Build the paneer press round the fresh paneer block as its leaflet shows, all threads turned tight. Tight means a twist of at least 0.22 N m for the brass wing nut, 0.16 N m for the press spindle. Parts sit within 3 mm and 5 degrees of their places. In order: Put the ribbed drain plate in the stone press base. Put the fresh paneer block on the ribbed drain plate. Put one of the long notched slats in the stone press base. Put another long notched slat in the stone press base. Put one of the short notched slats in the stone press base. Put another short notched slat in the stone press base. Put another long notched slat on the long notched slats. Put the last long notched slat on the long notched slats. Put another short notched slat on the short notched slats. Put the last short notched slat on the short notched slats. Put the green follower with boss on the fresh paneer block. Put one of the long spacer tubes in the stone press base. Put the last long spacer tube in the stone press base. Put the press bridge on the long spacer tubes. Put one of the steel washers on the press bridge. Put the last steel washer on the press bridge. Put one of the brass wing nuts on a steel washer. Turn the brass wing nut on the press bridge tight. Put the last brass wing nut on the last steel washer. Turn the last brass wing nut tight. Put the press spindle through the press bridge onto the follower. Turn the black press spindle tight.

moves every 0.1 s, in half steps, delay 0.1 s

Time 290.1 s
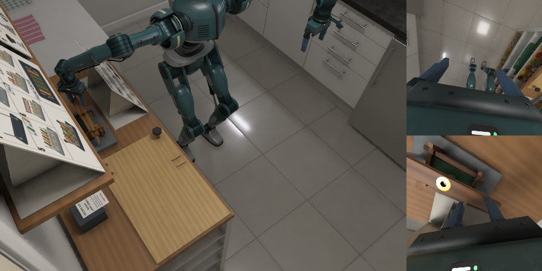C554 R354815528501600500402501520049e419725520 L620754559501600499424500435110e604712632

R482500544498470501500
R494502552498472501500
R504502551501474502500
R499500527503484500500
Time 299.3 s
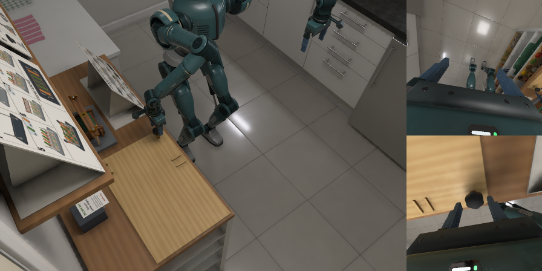C554 R447834502500600501441499581058e501731522 L620754559501600499424500435110e604712632

R500516500
hold
hold
R500500500499500498460
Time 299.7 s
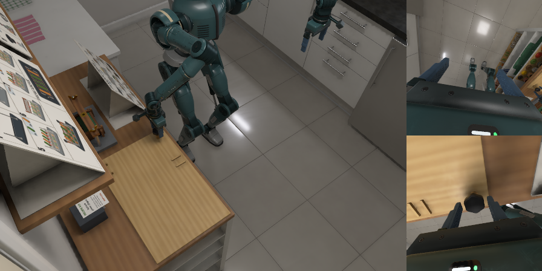C554 R447836502500600501441499581058e501732522 L620754559501600499424500435110e604712632

R500500500499500498460
R500500500500502500460
R500500500500500500460
R500500500500500500490
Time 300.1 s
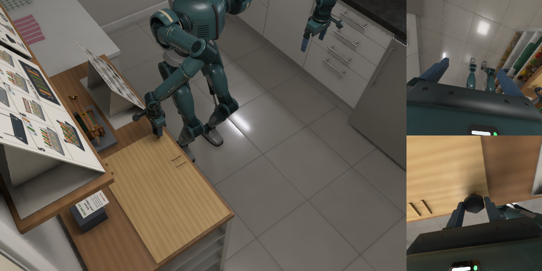C554 R447836502501600501442500581045e500732521 L620754559501600499424500435110e604712632

R500500500500500500490
R500500500500500500490
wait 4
R500496500
R500488500
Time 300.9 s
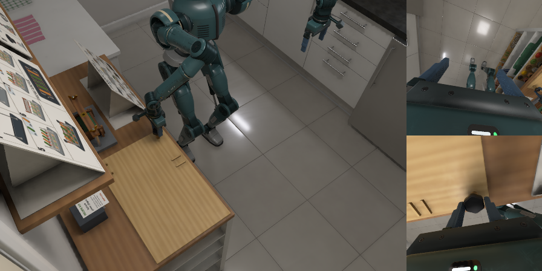C554 R447836502501600501442500581045e500732521 L620754559501600499424500435110e604712632

R500470500e501476510
R500454500e504466517
R497436500e508458525
R495426497500496500500e507458528
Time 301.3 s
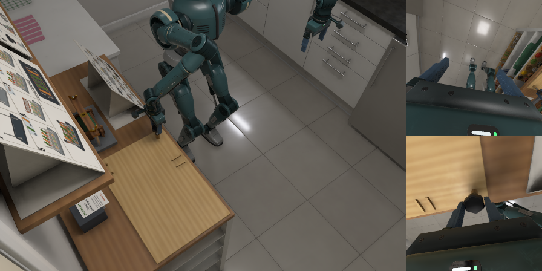C554 R447827502501600500442500581045e501726525 L620754559501600499424500435110e604712632

R480422488500488500500e495458519
R464424478501478502500e480462507
R441430466500464500500
R423434458500450500500
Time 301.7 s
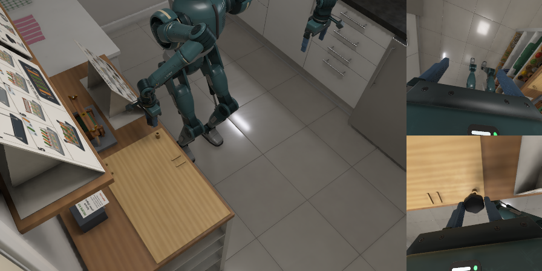C554 R440811497501600501430500571045e497717527 L620754559501600499424500435110e604712632

R407440458500442500500
R398444463500438500500
R392456473500432500500
R389466489500424500500
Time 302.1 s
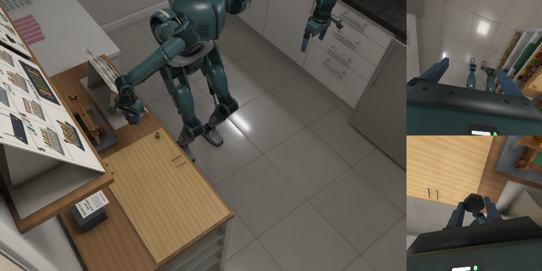C554 R419800490501600501406501533045e479712520 L620754559501600499424500435110e604712632

R387480508498418501500
R387492530498412501500
R387502545500410500500
R387508552500408500500
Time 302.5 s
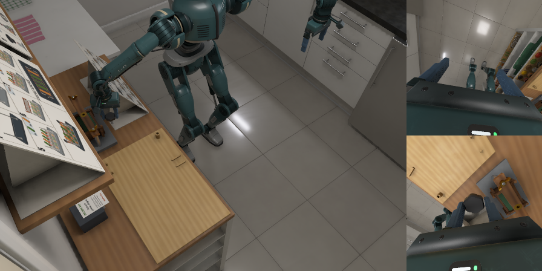C554 R396798495501600501404501472045e456706520 L620754559501600499424500435110e604712632

R389514554500410500500
R392518554498416501500
R402520551500426503500
R418520545501436502500e426516518
